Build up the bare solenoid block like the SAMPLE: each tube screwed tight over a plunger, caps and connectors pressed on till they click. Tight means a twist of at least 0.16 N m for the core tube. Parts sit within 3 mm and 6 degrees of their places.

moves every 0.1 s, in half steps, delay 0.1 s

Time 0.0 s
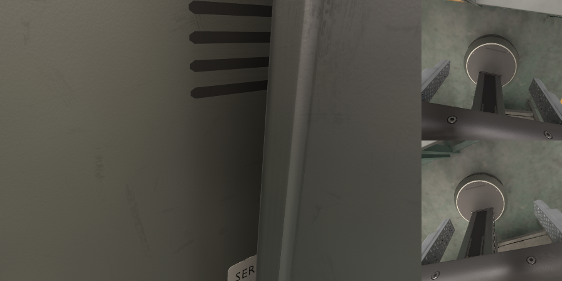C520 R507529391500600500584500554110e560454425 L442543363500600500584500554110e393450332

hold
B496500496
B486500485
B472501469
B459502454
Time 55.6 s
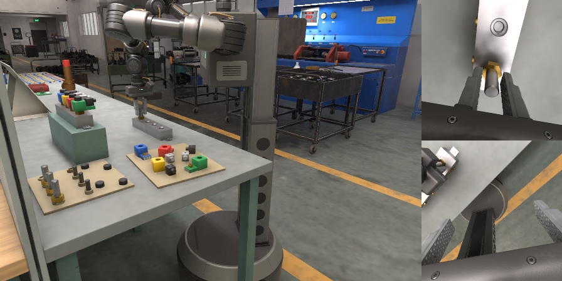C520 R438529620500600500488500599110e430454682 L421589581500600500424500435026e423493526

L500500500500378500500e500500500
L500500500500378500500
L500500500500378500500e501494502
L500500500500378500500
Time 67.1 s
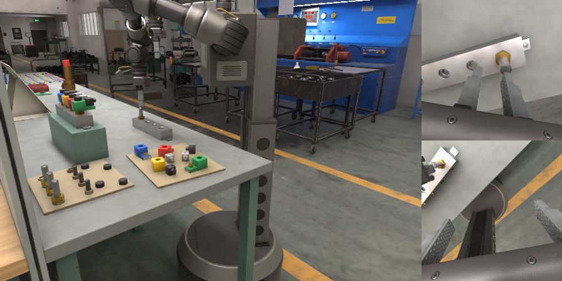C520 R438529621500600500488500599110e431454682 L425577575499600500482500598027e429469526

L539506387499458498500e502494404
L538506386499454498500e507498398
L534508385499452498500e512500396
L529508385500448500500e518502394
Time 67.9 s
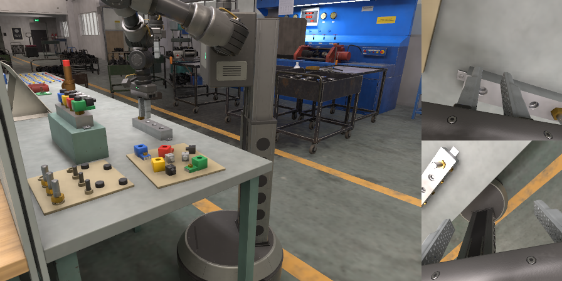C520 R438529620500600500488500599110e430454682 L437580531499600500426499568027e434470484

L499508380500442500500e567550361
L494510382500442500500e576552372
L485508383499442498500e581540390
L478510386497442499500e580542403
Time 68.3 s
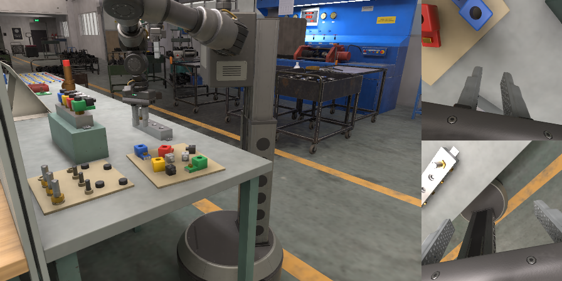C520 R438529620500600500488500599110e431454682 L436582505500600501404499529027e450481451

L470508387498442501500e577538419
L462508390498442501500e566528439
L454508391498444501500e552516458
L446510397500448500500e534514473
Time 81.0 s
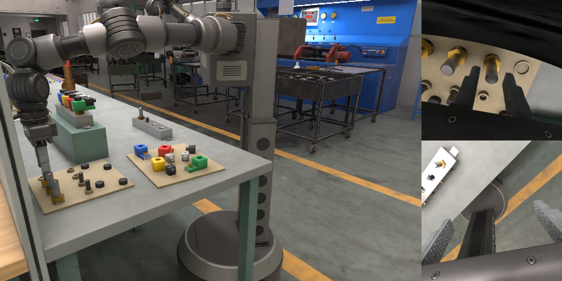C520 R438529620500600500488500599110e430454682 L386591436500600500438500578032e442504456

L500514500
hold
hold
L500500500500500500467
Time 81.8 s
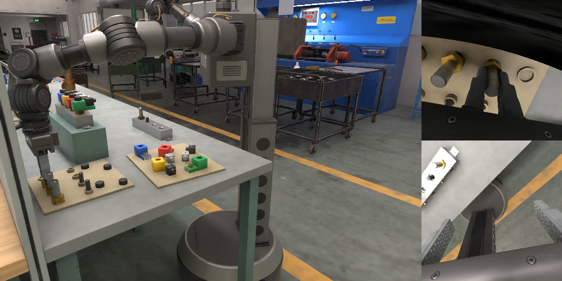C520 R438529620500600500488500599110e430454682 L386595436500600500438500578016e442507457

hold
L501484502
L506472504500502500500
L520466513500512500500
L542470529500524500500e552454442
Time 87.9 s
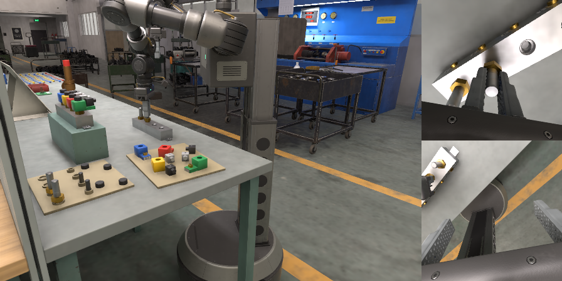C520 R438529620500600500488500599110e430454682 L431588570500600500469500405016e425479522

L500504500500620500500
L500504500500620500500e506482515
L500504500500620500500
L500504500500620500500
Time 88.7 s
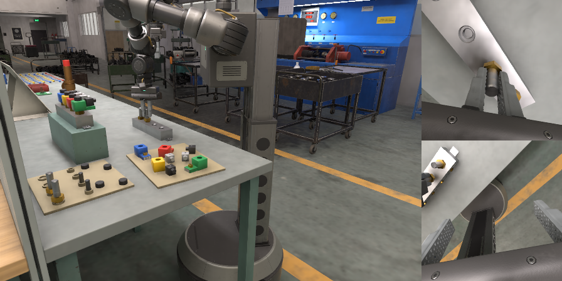C520 R438529620500600500488500599110e431454682 L431588570500600500406500533016e427475525

L500504500500620500500
L500504500500620500500
L500504500500620500500
L500504500500620500500
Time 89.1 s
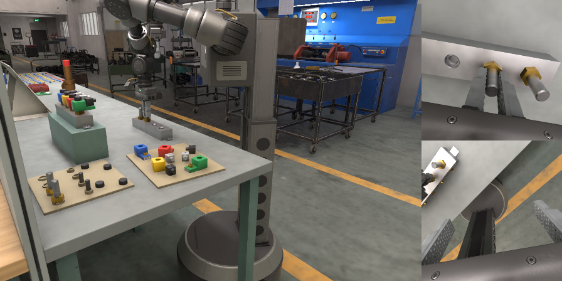C520 R438529620500600500488500599110e430454682 L431588570500600500458500591016e427474526

L500504500500612500500
L500504500500576500500
L500504500500534500500
hold
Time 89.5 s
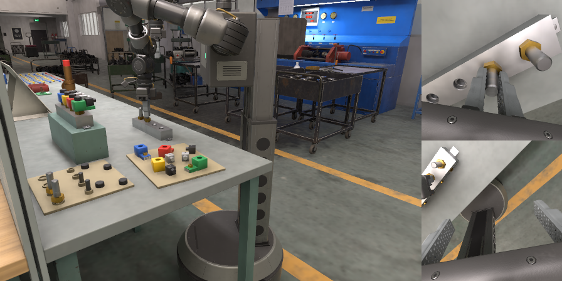C520 R438529620500600500488500599110e430454682 L431588570500600500510500600016e428473527

hold
L500500500
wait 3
L500502500500454500510
L500504500500408500500
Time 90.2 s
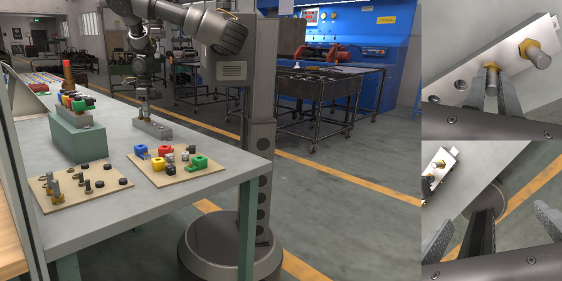C520 R438529620500600500488500599110e430454682 L431588570500600500509500600016e428473527

L500504500500380500500
L502502499500378500500e493518488
L500500500500376500500
L500500500500376500500
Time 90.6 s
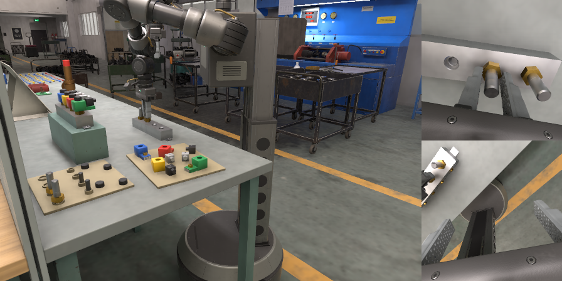C520 R437529620500600500488500599110e430454682 L431588570500600500436500577026e426476525

L500500500500376500500
L500500500501378502500e495512487
L502500499501378502500
L502500499500376500500
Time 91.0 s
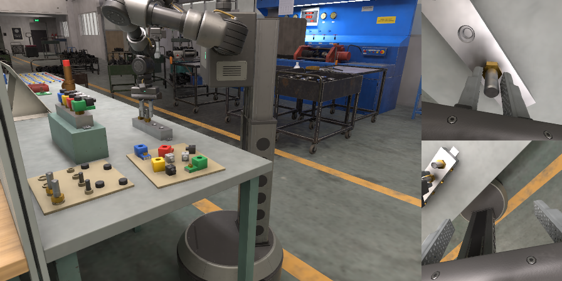C520 R438529620500600500488500599110e430454682 L431588570500600500400500504026e425480522

L500500500500376500500
L500500500500376500500
L500500500500376500500e496518495
L500500500500376500500
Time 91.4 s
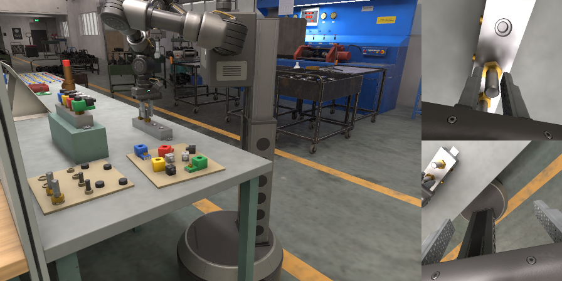C520 R438529620500600500488500599110e430454682 L431588570500600500438500422026e424485519

L500500500500376500500
L500500500500378500500e496516491
L502500499500376500500
L500500500500378500500
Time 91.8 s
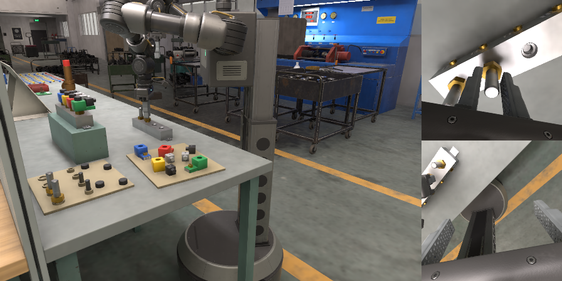C520 R438529620500600500488500599110e430454682 L431588570500600500517500401026e423488518

L502500499500378500500
L500500500500376500500e498516494
L500500500500376500500
L500500500500376500500
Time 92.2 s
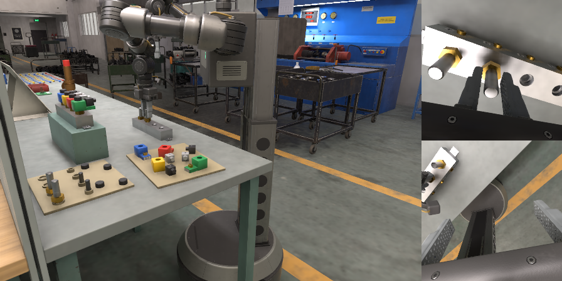C520 R438529620500600500488500599110e430454682 L431588570500600500578500438026e422491516

L500500500500376500500e498516494
L500500500500392500474e501488502
L500500500500470500500
L500500500500558500500e504472511
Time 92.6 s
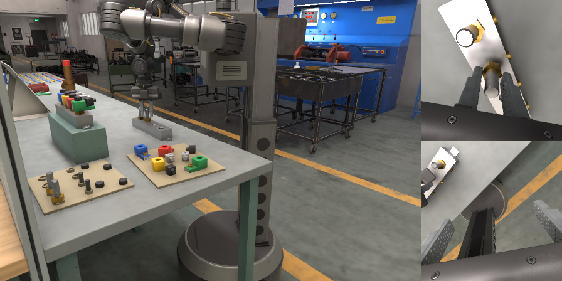C520 R438529620500600500488500599110e430454682 L431588570500600500600500509025e422493516

L502500499500610500500
L500500500500622500500
L500500500500622500500
L500500500500624500500e504478511
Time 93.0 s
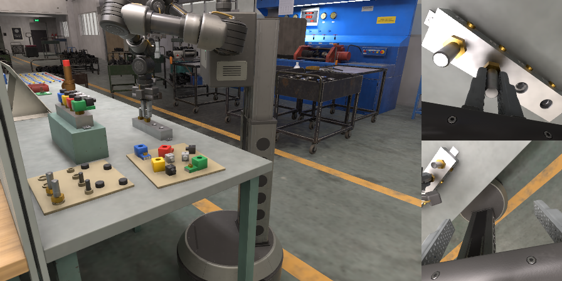C520 R438529620500600500488500599110e430454682 L431588570500600500575500434016e423488518

L500500500500622500500
L500500500500624500500
L500500500500624500500
L500500500500624500500e505478513
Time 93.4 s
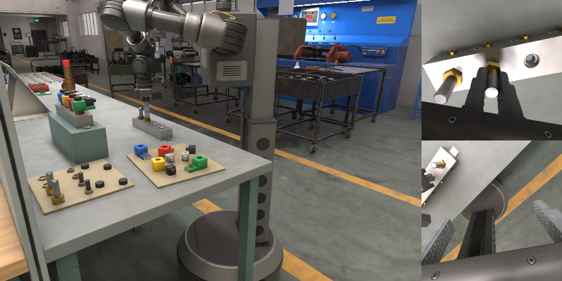C520 R438529620500600500488500599110e430454682 L431588570500600500513500401016e424485519

L500500500500624500500
L500500500500622500500
L500500500500622500500
L500500500501624502500e508478514
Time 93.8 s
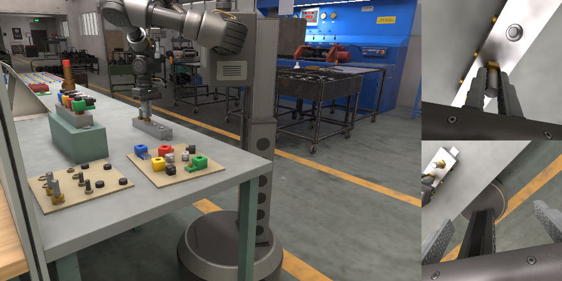C520 R438529620500600500488500599110e430454682 L431588570500600500435500424016e425481521

L500500500501624502500
L500500500500624500500
L500500500500624500500
L500500500501624502500
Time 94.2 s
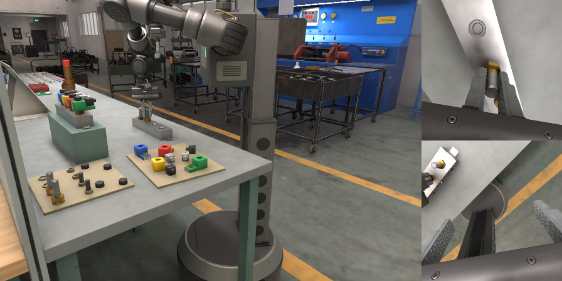C520 R438529620500600500488500599110e431454682 L431588570500600500400500498016e426478524

L500500500500622500500e500496500
L500500500500622500500
L500500500500624500500
L500500500500626500500
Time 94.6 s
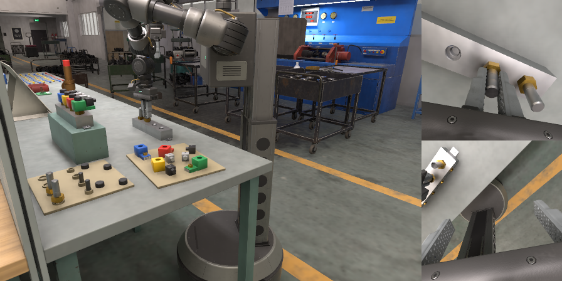C520 R438529620500600500488500599110e430454682 L431588570500600500431500572016e426476525

L500500500500624500500
L500500500500616500500
L500500500500576500500
L500500500500534500500
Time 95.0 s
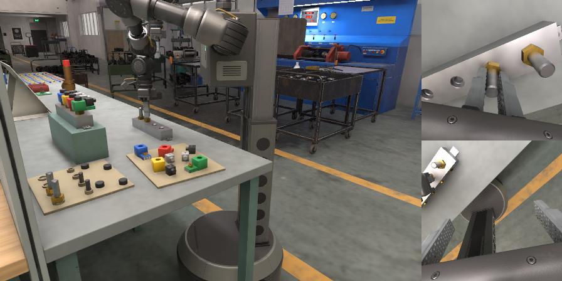C520 R438529620500600500488500599110e430454682 L431589570500600500508500600016e428473528

hold
hold
hold
L500500500500452500510
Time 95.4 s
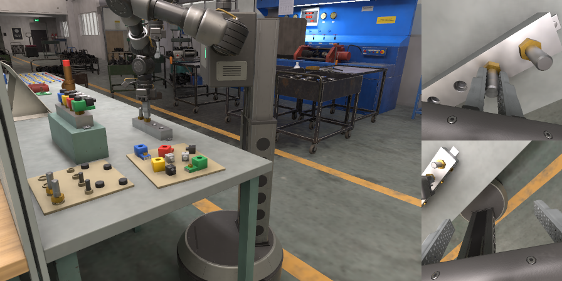C520 R438529620500600500488500599110e430454682 L431589570500600500511500599016e428473528

L500500500500406500500e495512493
L500500500500378500500
L500500500500378500500
L500500500500376500500
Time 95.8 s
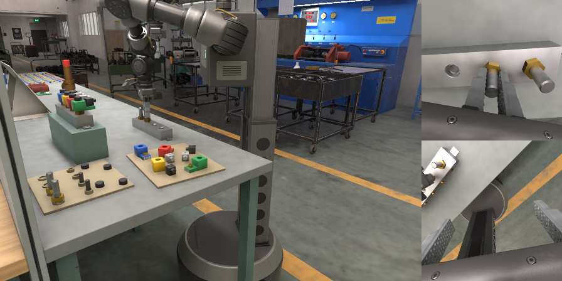C520 R438529620500600500488500599110e430454682 L431588570500600500453500588016e427475526

L500500500500376500500e494514485
L500500500500376500500
L503500501500378500500
L502500499500376500500
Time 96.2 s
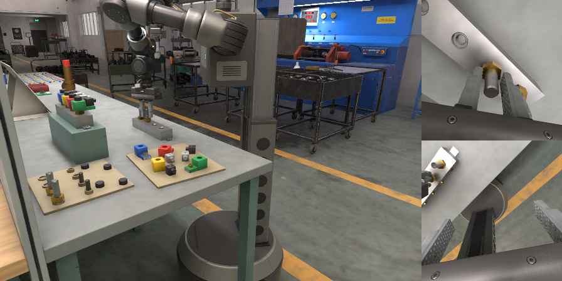C520 R438529620500600500488500599110e430454682 L431588570500600500403500524026e426478523

L500500500500376500500e494520491
L500500500500376500500
L500500500500378500500
L502502499500376500500e496516489
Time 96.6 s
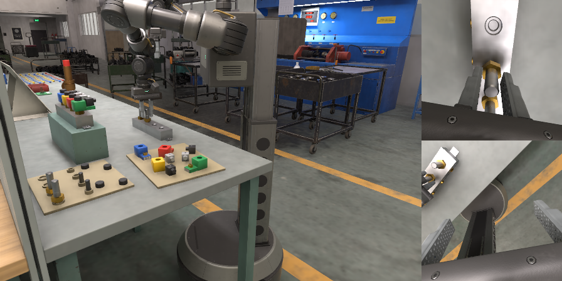C520 R438529620500600500488500599110e430454682 L431588570500600500423500436026e424484520

L500500500500378500500
L502500499500376500500
L500500500500376500500
L500500500498376501500
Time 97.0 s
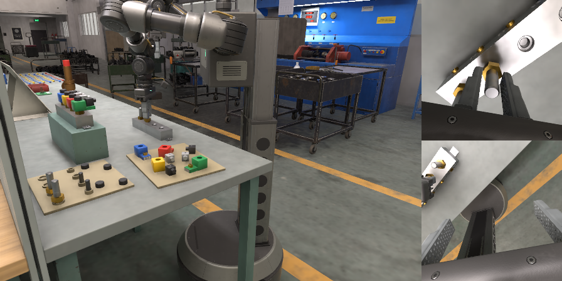C520 R438529620500600500488500599110e430454682 L431588570500600501486501401026e423486518

L500500500500378500500e498516494
L500500500500378500500
L500500500500378500500
L503500501500376500500
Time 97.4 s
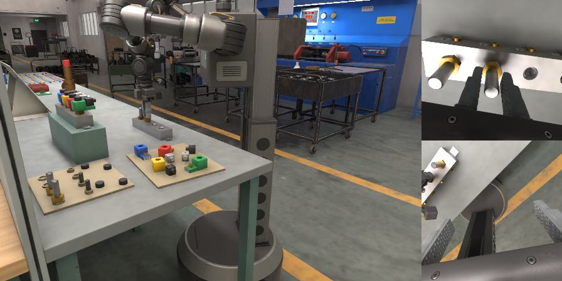C520 R438529620500600500488500599110e431455682 L431589570500600500564500423026e423490517

L500500500500378500500e498512494
L500500500500378500500
L500500500500392500474
L502500499500468500500
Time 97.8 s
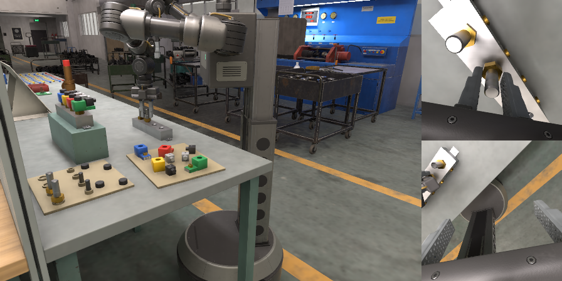C520 R438529620500600500488500599110e431455682 L431589570500600500600500503026e422494515

L499500498500556500500
L502500499500610500500e502480506
L500500500500622500500
L500500500500624500500
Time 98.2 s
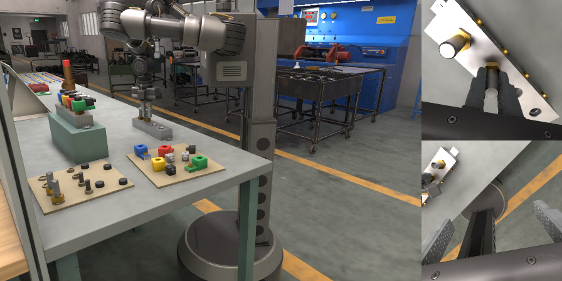C520 R438529620500600500488500599110e431454682 L431589570500600500588500452016e422492516

L500500500500624500500
L500500500500624500500e504478509
L500500500500624500500
L500500500500622500500
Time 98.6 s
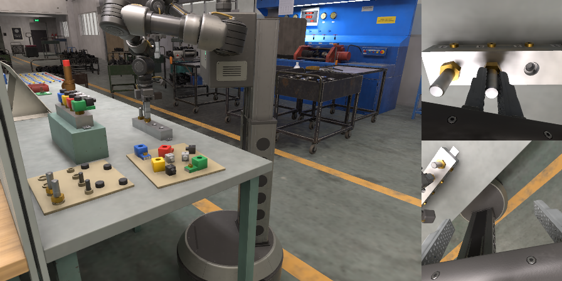C520 R438529620500600500488500599110e431454682 L431589570500600500522500403016e423488518

L500500500500622500500
L500500500500624500500e504476511
L500500500501624502500
L500500500501624502500
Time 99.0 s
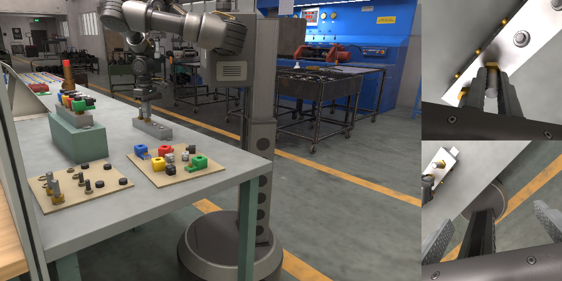C520 R438529620500600500488500599110e431454682 L431589570500600500452500412016e424486519

L500500500500624500500
L500500500500624500500
L500500500501624502500e506478515
L500500500501622502500
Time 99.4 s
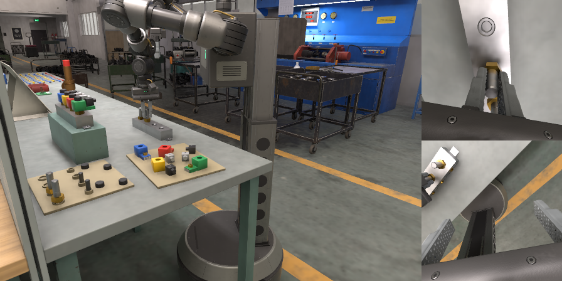C520 R438529620500600500488500599110e431454682 L431589570500600500403500478016e424482521

L500500500500622500500
L500500500500624500500
L501500502500624500500e508478514
L501500502500624500500
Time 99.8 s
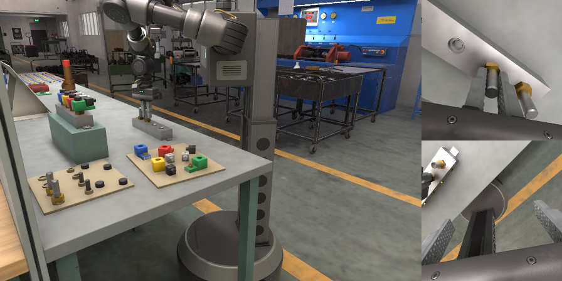C520 R438529620500600500488500599110e430454682 L431589570500600500418500557016e426478524

L501500502500622500500
L500500500500622500500
L500500500500616500500e508480514
L502500499500578500500
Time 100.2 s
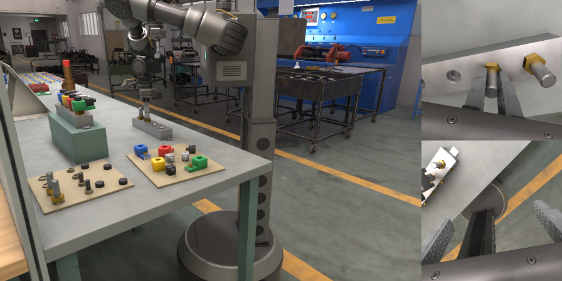C520 R438529620500600500488500599110e431454682 L431589570500600500486500599016e427475526

L502500499500534500500
hold
hold
hold
L502500499500452500510
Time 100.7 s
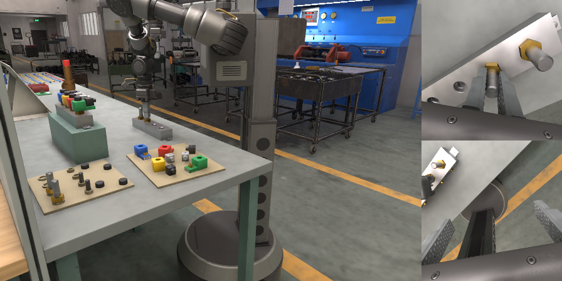C520 R437529620500600500488500599110e430454682 L431589570500600500511500599016e428473528

L502500499500406500500
L502500499500378500500
L500500500500376500500e493516488
L500500500500376500500
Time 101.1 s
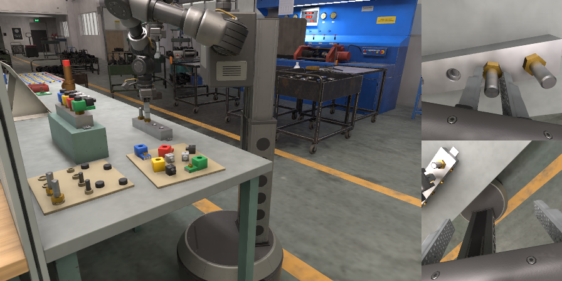C520 R438529620500600500488500599110e430454682 L431589570500600500453500588026e426476525

L498500501501376502500
L500500500501376502500
L500500500500376500500e494514485
L502500499500378500500
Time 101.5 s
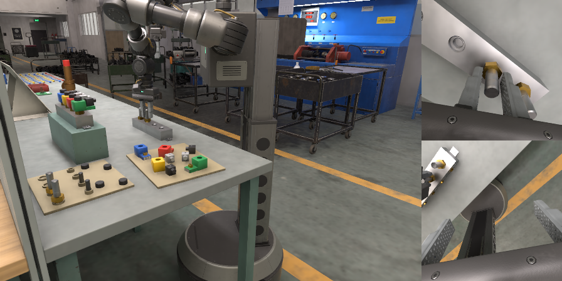C520 R438529620500600500488500599110e430454682 L431589570499600500406499534026e425479523

L500500500500378500500
L500500500500378500500
L500500500500376500500
L500500500500376500500e496514489
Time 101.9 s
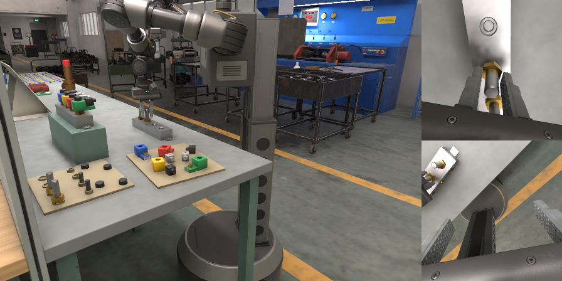C520 R438529620500600500488500599110e430454682 L431589570500600500411500454026e424483521

L500500500500378500500
L500500500500378500500
L503500501500376500500
L500500500500378500500e497516493
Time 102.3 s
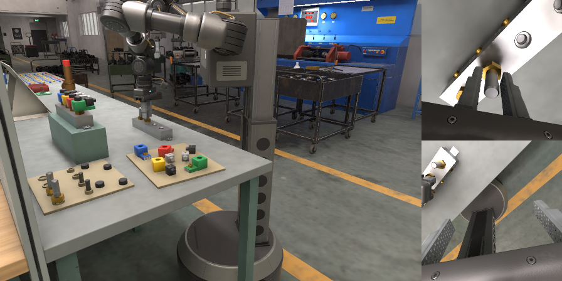C520 R438529620500600500488500599110e431454682 L431589570500600500475500403026e423487519

L500500500500378500500
L500500500500376500500
L502500499500376500500
L500500500500378500500e497514493
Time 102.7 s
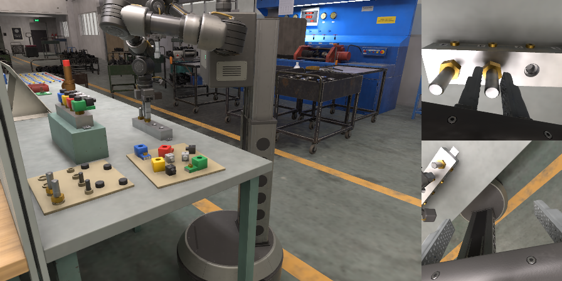C520 R438529620500600500488500599110e431454682 L431589570500600500564500423026e422492516

L500500500500378500500
L500500500500378500500
L502500499500376500500
L500500500500376500500e501492502
